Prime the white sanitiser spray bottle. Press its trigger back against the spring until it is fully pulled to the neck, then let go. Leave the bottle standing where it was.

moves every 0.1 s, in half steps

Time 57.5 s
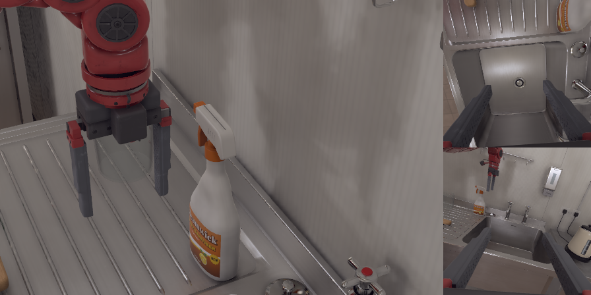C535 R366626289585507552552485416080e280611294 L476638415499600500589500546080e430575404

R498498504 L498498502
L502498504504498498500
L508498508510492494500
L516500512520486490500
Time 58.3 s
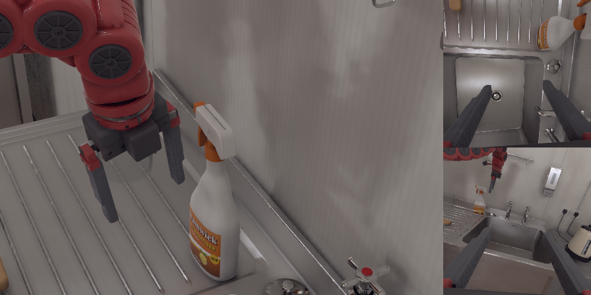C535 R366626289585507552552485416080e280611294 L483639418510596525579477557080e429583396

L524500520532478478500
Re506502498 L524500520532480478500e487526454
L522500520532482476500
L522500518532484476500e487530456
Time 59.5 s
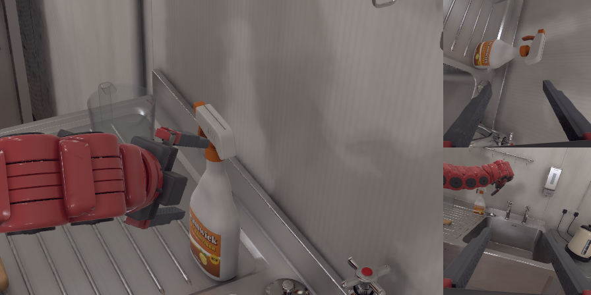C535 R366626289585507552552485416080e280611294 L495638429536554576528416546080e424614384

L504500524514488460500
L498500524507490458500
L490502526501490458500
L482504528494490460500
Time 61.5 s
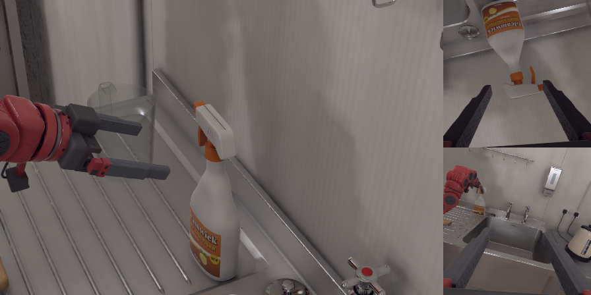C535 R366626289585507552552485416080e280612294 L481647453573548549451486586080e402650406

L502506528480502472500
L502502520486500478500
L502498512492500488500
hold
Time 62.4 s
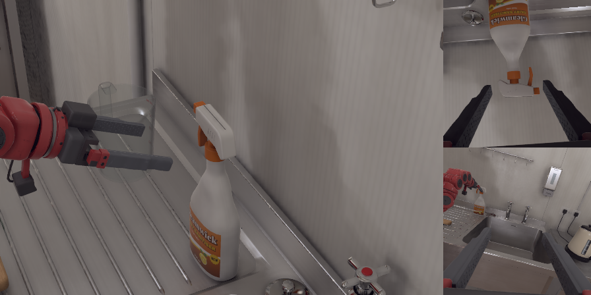C535 R366626289585507552552485416080e280612294 L482648457579542544451500587080e397652408

L552550541500502500500
L567562553500504500500
R500498504 L573558553
L569536547
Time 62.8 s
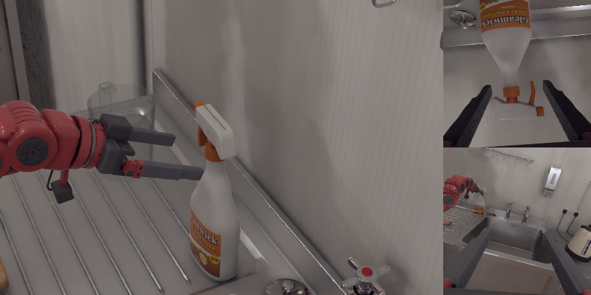C535 R366626289585507552552485416080e280612294 L494658465579542543452500588080e402655415

L562514539
L548496529
L534488522500502498496
L518492512
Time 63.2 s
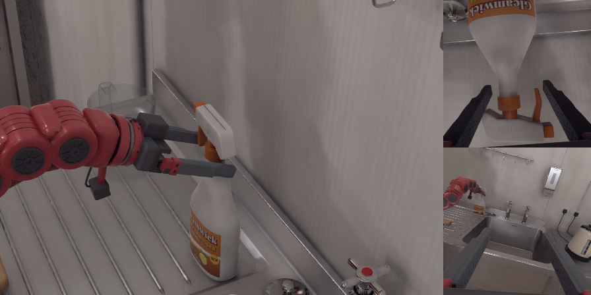C535 R366626289585507552552485416080e280612294 L504660470580542543452500588080e410654422

L506494506500502500482
L502496500
L500498496500500500487
L502498494
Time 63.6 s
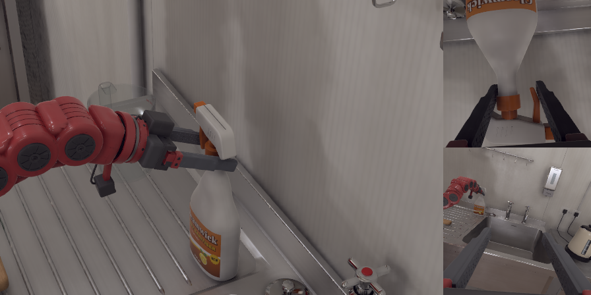C535 R366626289585507552552485416080e280612294 L505659470580542542453500588055e411654423

L500496498500500500500
hold
L500496500500502500495
L500496500500500500490
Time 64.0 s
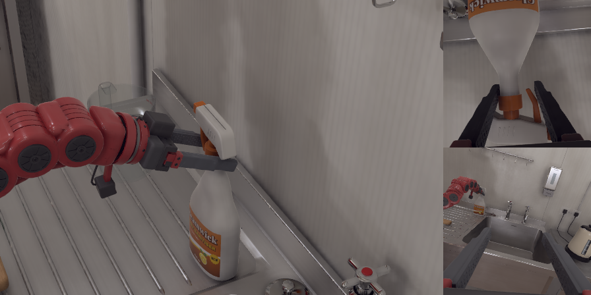C535 R366626289585507552552485416080e280612294 L505659470580543542453500588053e411654423

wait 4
L498496500
L496494502
hold
hold
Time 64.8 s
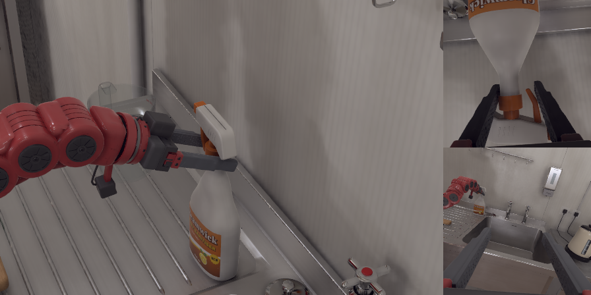C535 R366626289585507552552485416080e280612294 L505659470580543543453500588053e411654423

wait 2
L496494502500500498510
L494494504500500498513
L494494506
L494494506500500500527
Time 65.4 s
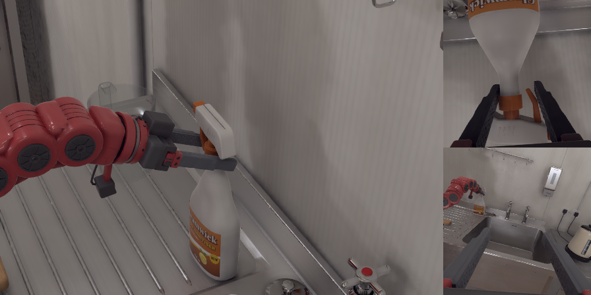C535 R366626289585507552552485416080e280612294 L505659470580542542453501588053e411654423

L494494508
hold
L496500504e498498494
hold
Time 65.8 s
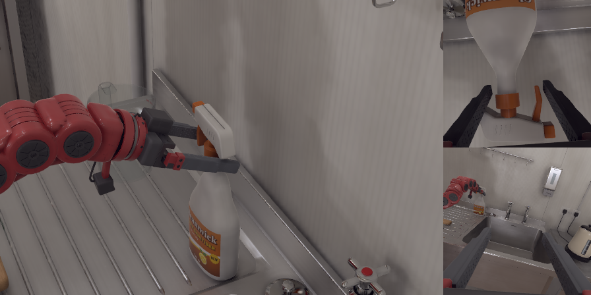C535 R366626289585507552552485416080e280612294 L505659471580542542453500588080e411654423

hold
hold
hold
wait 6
L492502500
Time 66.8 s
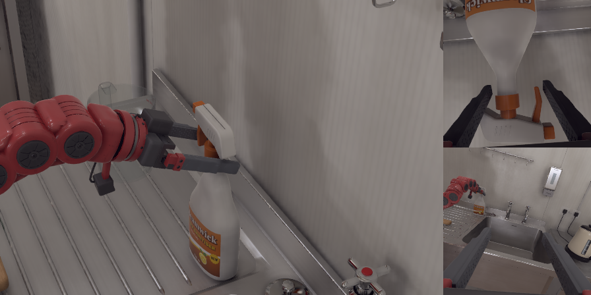C535 R366626289585507552552485416080e280612294 L505659471580543542453500588080e411653423

L486506498
L474508492
L460504484
L446502475
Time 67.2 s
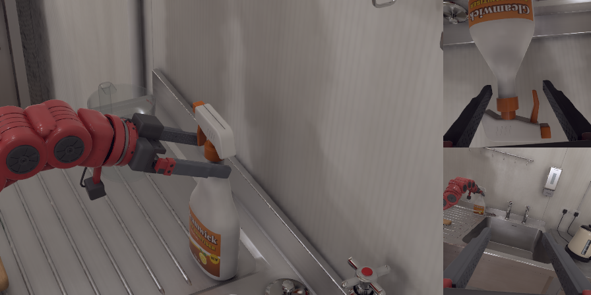C535 R366626289585507552552485416080e280612294 L500660469580543542453500588080e407655420

L436496467
L426484461
L419476457e439500447
L417464457
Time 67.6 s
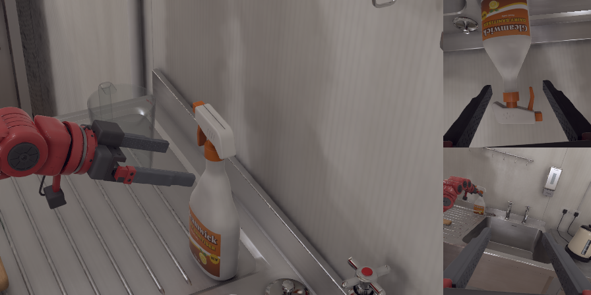C535 R366626289585507552552485416080e280612294 L487659462580542542454501589080e397657413

L424460463
L450472475
hold
hold
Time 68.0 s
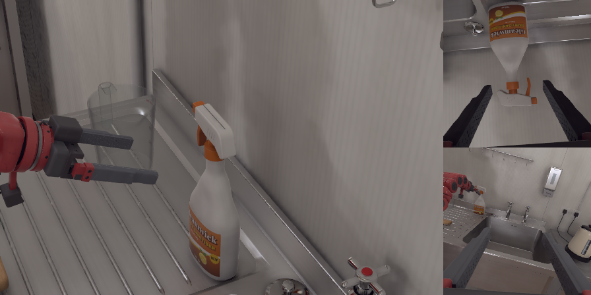C535 R366626289585507552552485416080e280612294 L477653457580542542453500588080e390656408

hold
hold
hold
hold
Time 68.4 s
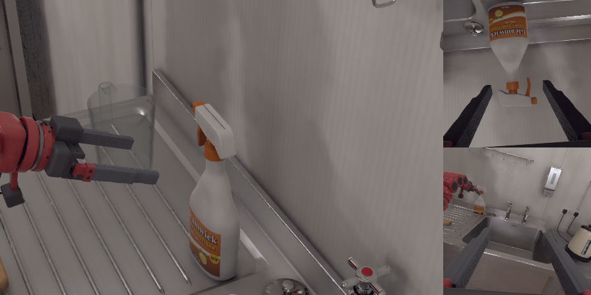C535 R366626289585507552552485416080e280612294 L477653457580543542453500588080e390656408

hold
hold
hold
hold
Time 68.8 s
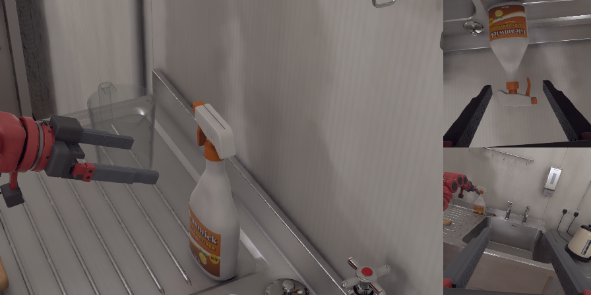C535 R366626289585507552552485416080e280612294 L477653457580543542453500588080e390656408

hold
hold
hold
hold
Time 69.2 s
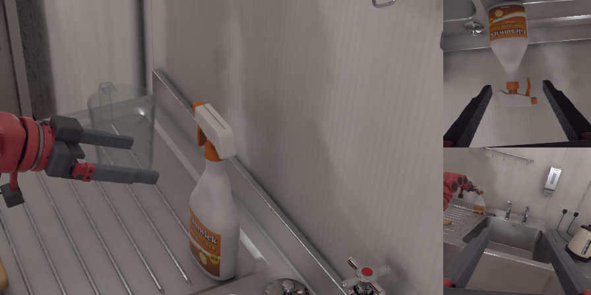C535 R366626289585507552552485416080e280612294 L477653457580543542453500588080e390656408

done
